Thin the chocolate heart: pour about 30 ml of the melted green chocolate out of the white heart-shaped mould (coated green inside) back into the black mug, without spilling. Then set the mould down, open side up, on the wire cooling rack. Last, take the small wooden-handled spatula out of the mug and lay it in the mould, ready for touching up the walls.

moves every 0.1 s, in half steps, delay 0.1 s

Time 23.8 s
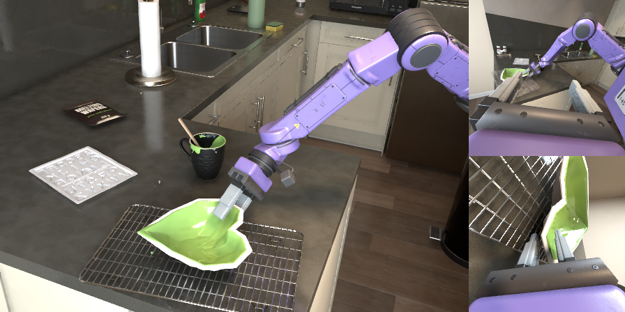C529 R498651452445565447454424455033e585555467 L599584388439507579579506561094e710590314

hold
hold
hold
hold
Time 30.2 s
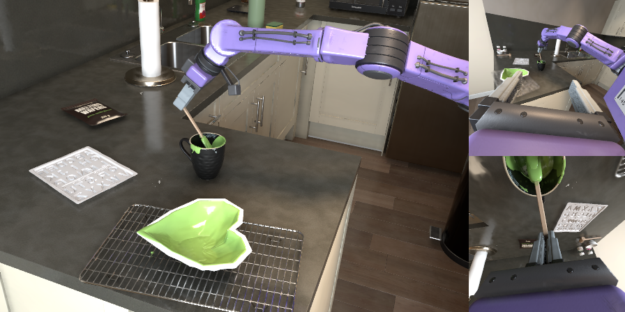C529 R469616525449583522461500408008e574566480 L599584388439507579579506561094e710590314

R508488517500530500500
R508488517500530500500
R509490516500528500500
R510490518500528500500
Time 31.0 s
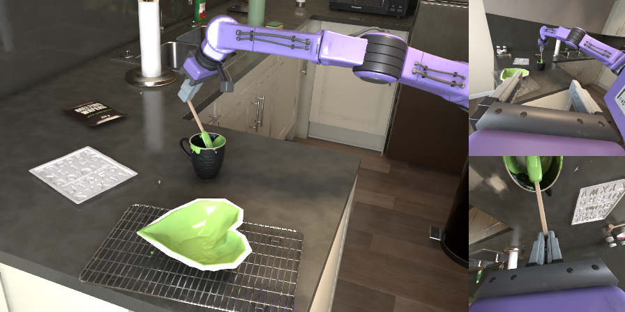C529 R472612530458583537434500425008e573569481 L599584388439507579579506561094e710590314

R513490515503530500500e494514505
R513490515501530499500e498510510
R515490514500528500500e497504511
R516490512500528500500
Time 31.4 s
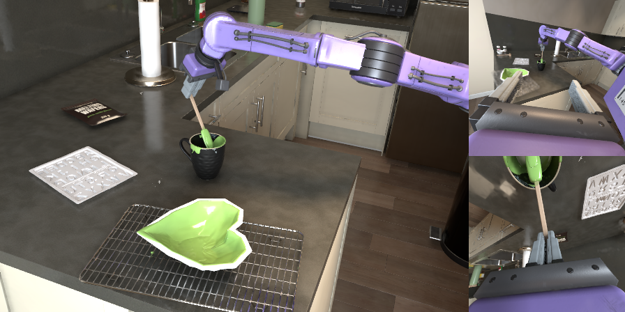C529 R474611533465583544422500437008e572571482 L599584388439507579579506561094e710590314

R516490512500528500500
R516488512500530500500
R516490512500530500500
R518490511500528500500
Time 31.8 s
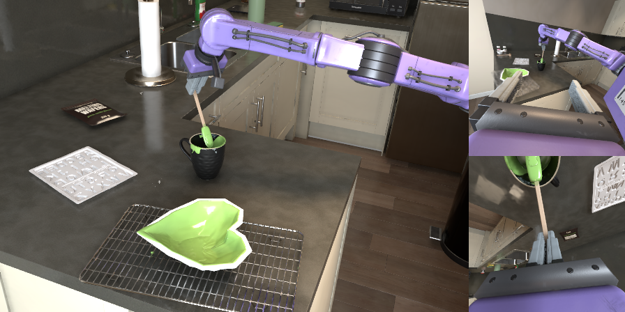C529 R477609535472583548413500450008e572572485 L599584388439507579579506561094e710590314

R518490511500528500500
R519488510500528500500
R519488507500528500500
R519490507500528500500
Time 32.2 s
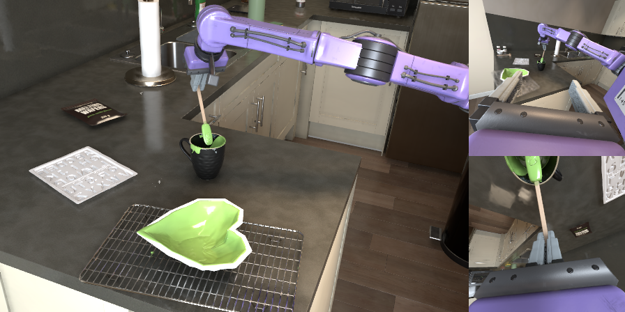C529 R480607536480583552406500465008e571572488 L599584388439507579579506561094e710590314

R519490507500528500500
R519490507500530500500
R519488507500528500500
R518486502500526500500
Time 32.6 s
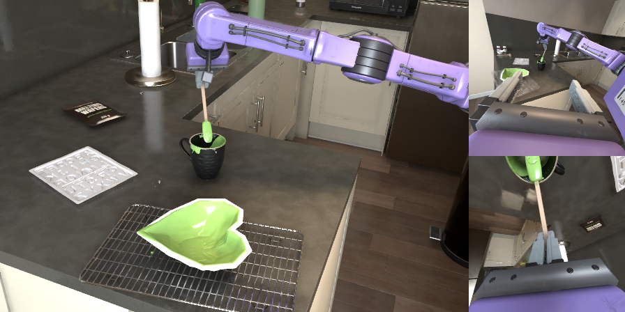C529 R483606537489583555402500480008e570573494 L599584388439507579579506561094e710590314

R519484488496522501500e496506549
R519484467491520502500e501496516
R516490434484516503500e499490490
R514500404479514503500e499490472
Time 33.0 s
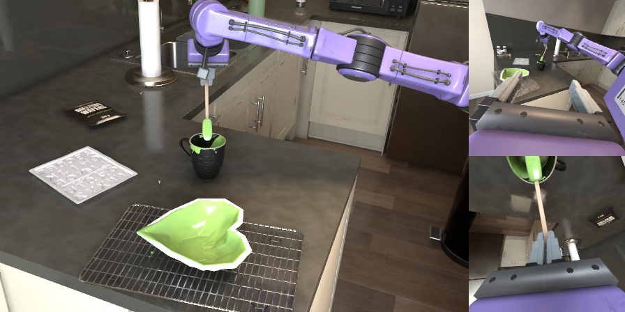C529 R485604535495584553400499493008e570573498 L599584388439507579579506561094e710590314

R512516379473514503500e506484446
R513528368469516504500e511478428
R516540365466516504500
R516548365466516504500
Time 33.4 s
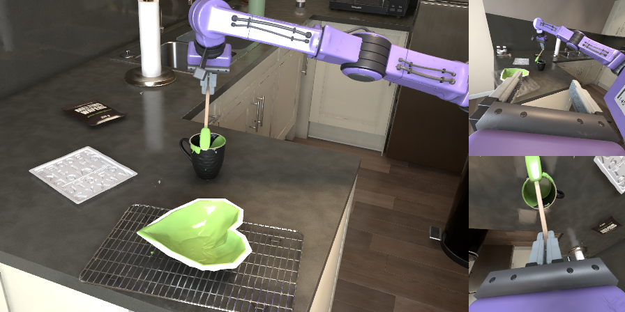C529 R487606516497591541400496502008e572570488 L599584388439507579579506561094e710590314

R517554366466516501500
R514556366466516501500
R516560368466516501500
R514562369466518501500
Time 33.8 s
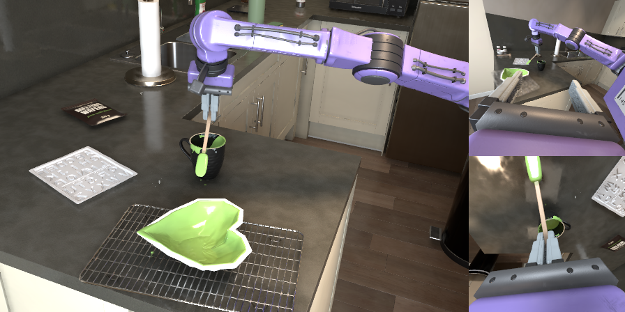C529 R489615494498597523401496512008e574569479 L599584388439507579579506561094e710590314

R514566372467516500500
R514568378470516500500e511518458
R512568387475512499500e511526461
R511562401480510499500
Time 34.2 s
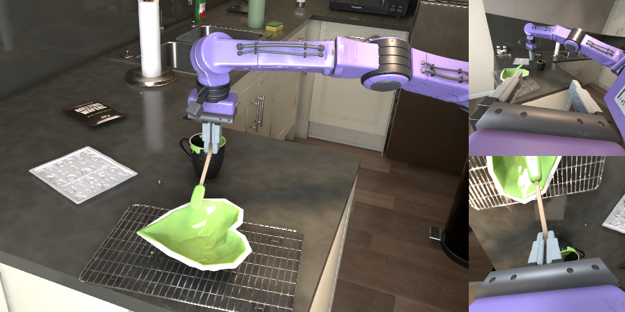C529 R491626473500600506402498521008e576571472 L599584388439507579579506561094e710590314

R508548425
R506534449493504501500
R504520472
R502508487
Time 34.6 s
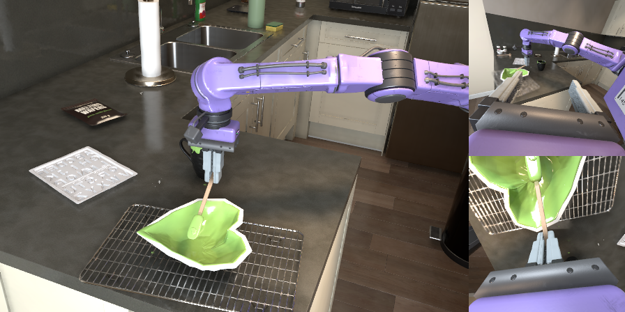C529 R492633461500600499403500525008e576574468 L599584388439507579579506561094e710590314

hold
hold
hold
hold
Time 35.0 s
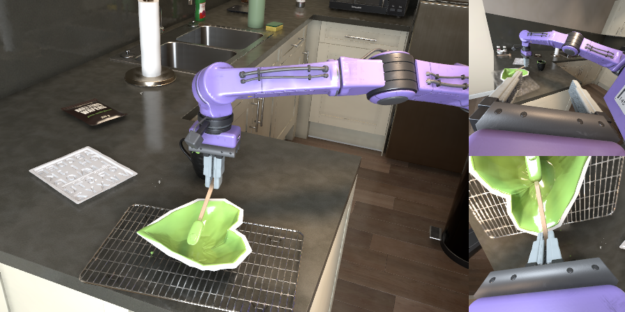C529 R492634460499600499403500525008e576574468 L599584388439507579579506561094e710590314

hold
hold
R500500500
hold
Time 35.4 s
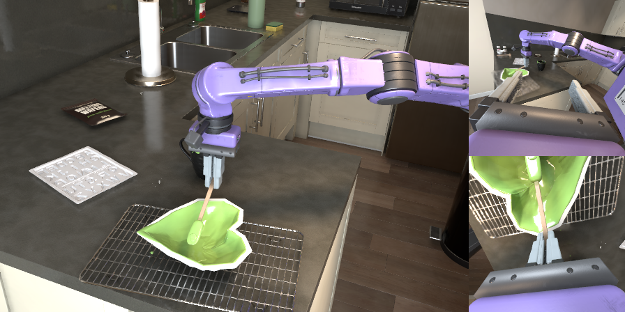C529 R492634460499600499403500525008e576574468 L599584388439507579579506561094e710590314

hold
hold
hold
hold
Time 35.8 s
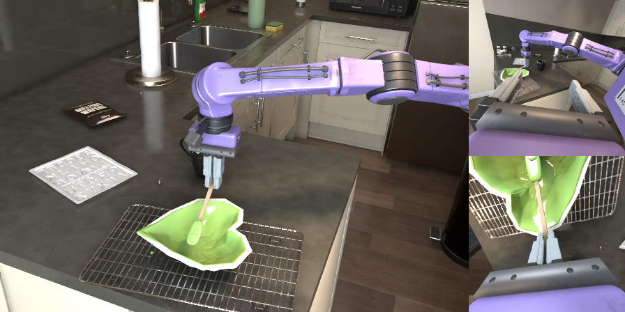C529 R492634460499600499403500525008e576575468 L599584388439507579579506561094e710590314

R500506500
R500514500
R500530500
R500540500
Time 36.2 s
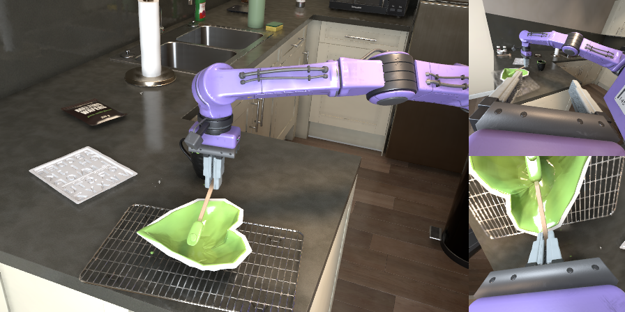C529 R492635460499600499403500525008e576575468 L599584388439507579579506561094e710590314

R500546500
R501542501
R500530500
R501518499
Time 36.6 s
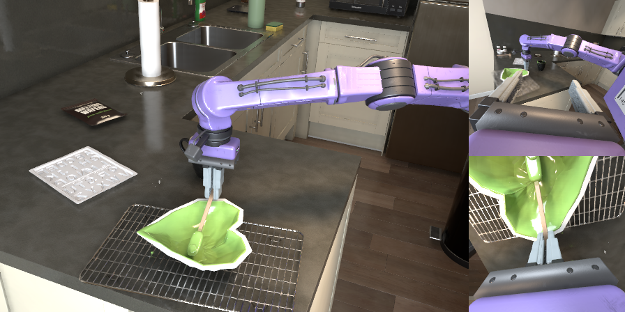C529 R492642460500600499403500525008e576578467 L599584388439507579579506561094e710590314

R501510499
R500504500500500500524
hold
R500500500
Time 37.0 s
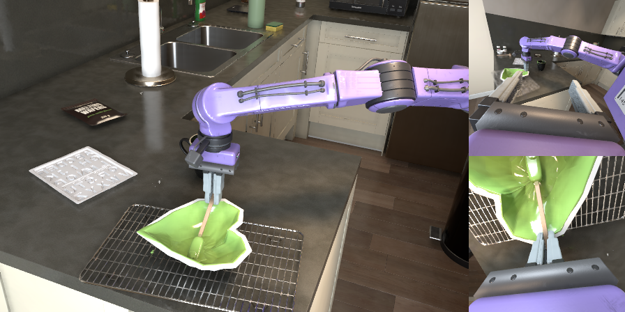C529 R493644460499600499403500525032e576579467 L599584388439507579579506561094e710590314

hold
hold
hold
R500490500
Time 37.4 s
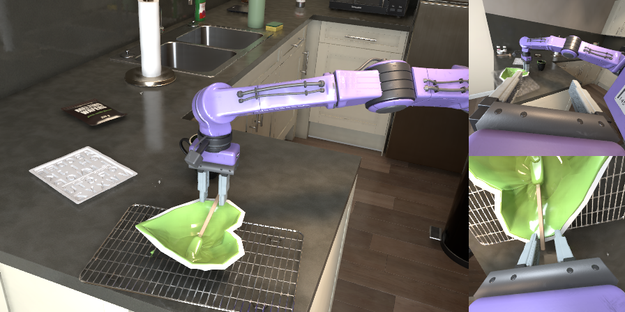C529 R493644460500600499403500525032e576579467 L599584388439507579579506561094e710590314

R500478500500500500505
R503452500
R508432500500500500526
R520410501
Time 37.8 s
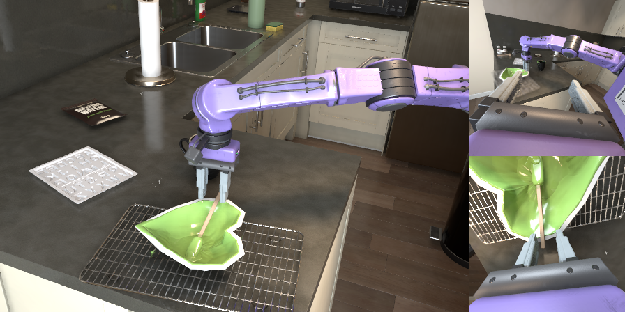C529 R493640460500600499403500525051e577575467 L598584388439507579579506561094e710590314

R531400499500500500526e534436472
R544396498
R547400498500500500510
R543416499
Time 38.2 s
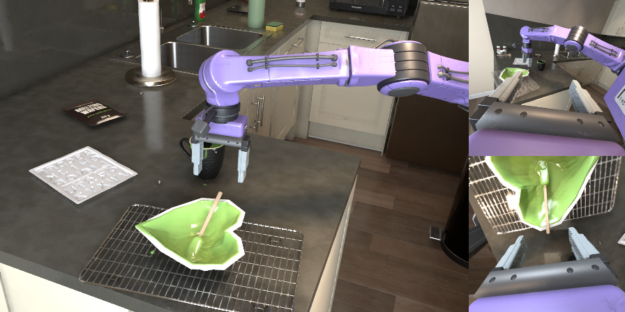C529 R498624460499600499403500525094e583564462 L599584388439507579579506561094e710589314

R533440500
R518466500
hold
R501496501
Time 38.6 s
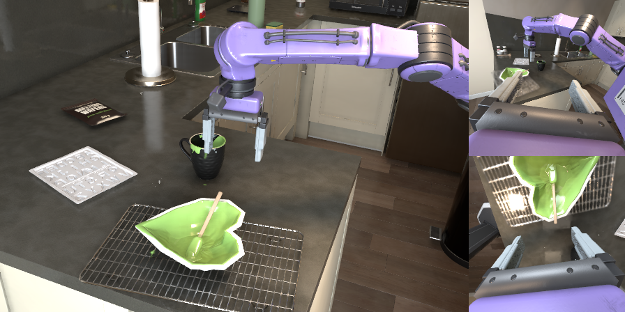C529 R503614460499600498403499525094e587559460 L599584388439507579579506561094e710589314

hold
hold
hold
hold
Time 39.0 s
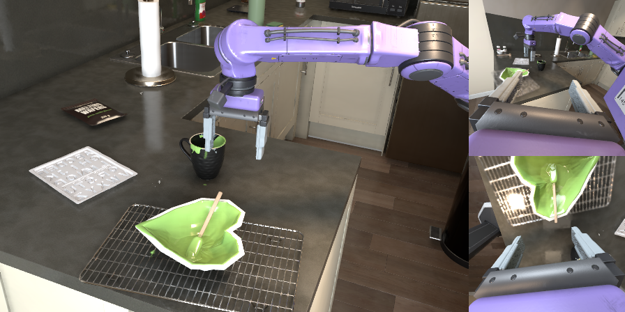C529 R503614460499600499403500525094e587559460 L599584388439507579579506561094e710589314

hold
hold
hold
hold
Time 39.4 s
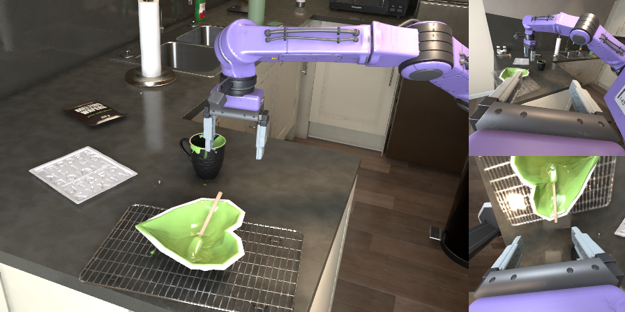C529 R503614460499600499403500525094e587559460 L599584388439507579579506561094e710590314

hold
hold
hold
hold
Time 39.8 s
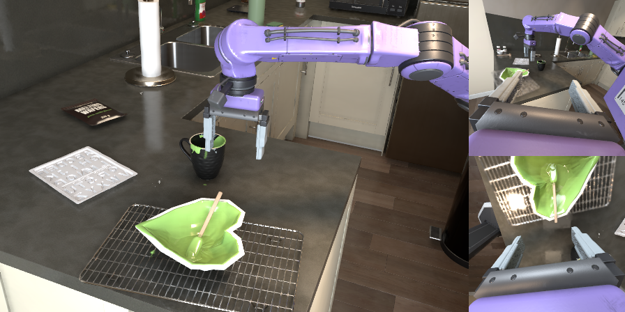C529 R503614460499600499403500525094e587559460 L599584388439507579579506561094e710590314

hold
hold
hold
hold
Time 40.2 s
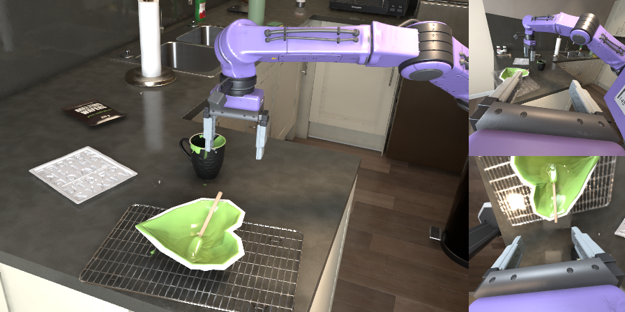C529 R503614460499600499403500525094e587559460 L599584388439507579579506561094e710590314

done
